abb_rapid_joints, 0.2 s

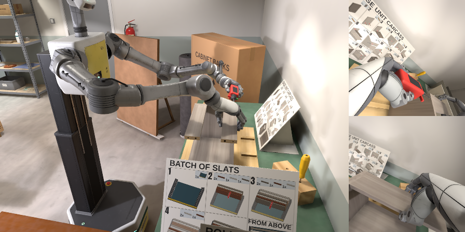R joints 68 56 -67 86 62 -48 58, 820 -254 1005, 5 26 -97, 100 -2 5, 53, tips 13 17 134, 25 86 136, 7 87 135, -11 87 131. L joints 49 29 -26 73 82 -42 66, 834 74 1018, 1 -99 -12, -94 -5 35, 35, tips 15 -27 133, 27 -77 136, 8 -78 136, -11 -63 129. Torso joints 863. Base. Camera 798 -1183 1509, -20 87 -45, 98 21 -3
T_ROB_R: MoveAbsJ [68.1,56.2,-67.4,85.7,61.9,-48.0,57.8], vmax, fine, tool0;
T_ROB_R: g_MoveTo 53.1;
T_ROB_R: Set_thumb [13.1,17.2,133.7];
T_ROB_R: Set_index [25.2,86.2,135.6];
T_ROB_R: Set_middle [7.1,86.8,135.3];
T_ROB_R: Set_ring [-10.8,87.1,131.5];
T_ROB_L: MoveAbsJ [48.5,28.7,-25.6,73.4,82.1,-42.0,65.5], vmax, fine, tool0;
T_ROB_L: g_MoveTo 35.1;
T_ROB_L: Set_thumb [14.7,-26.6,133.1];
T_ROB_L: Set_index [26.9,-77.5,136.0];
T_ROB_L: Set_middle [8.3,-78.4,135.9];
T_ROB_L: Set_ring [-11.2,-63.2,129.4];
Set_torso [863.0];
Set_base [0.0,0.0,0.0];

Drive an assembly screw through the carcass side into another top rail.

T_ROB_R: MoveAbsJ [68.0,56.3,-67.4,86.0,61.5,-48.0,58.1], vmax, fine, tool0;
T_ROB_R: g_MoveTo 38.3;
T_ROB_R: Set_thumb [17.1,71.1,111.7];
T_ROB_R: Set_index [22.6,53.0,127.3];
T_ROB_R: Set_middle [6.1,68.5,130.3];
T_ROB_R: Set_ring [-10.4,78.5,130.4];
T_ROB_L: MoveAbsJ [49.4,29.6,-26.0,73.1,82.3,-44.4,68.5], vmax, fine, tool0;
T_ROB_L: g_MoveTo 20.0;
T_ROB_L: Set_thumb [21.9,-76.3,108.8];
T_ROB_L: Set_index [21.5,-45.2,124.3];
T_ROB_L: Set_middle [6.3,-56.8,127.9];
T_ROB_L: Set_ring [-11.2,-69.2,131.4];
Set_base [0.0,-0.1,0.0];
